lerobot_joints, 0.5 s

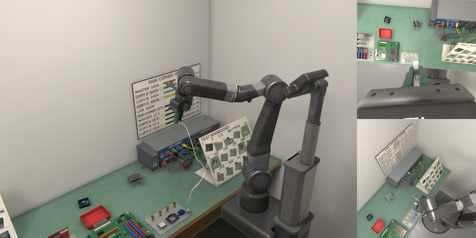R joints -56 1 74 -11 94 44, 347 233 538, 26 4 -97, 17 -99 0, 13. Torso joints 536. Base. Camera -664 1061 1189, 69 -57 -44, -65 -76 -4
{"j1.pos": -55.6, "j2.pos": 1.0, "j3.pos": 74.0, "j4.pos": -10.9, "j5.pos": 94.5, "j6.pos": 43.9, "grip.pos": 12, "t1.pos": 535.8, "forward.pos": 0.0, "left.pos": 0.0, "turn_left.pos": 0.0}

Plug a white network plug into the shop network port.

{"j1.pos": -43.8, "j2.pos": -0.5, "j3.pos": 73.5, "j4.pos": -8.5, "j5.pos": 95.4, "j6.pos": 33.9, "grip.pos": 0, "t1.pos": 535.8, "forward.pos": -0.1, "left.pos": 0.1, "turn_left.pos": 0.0}
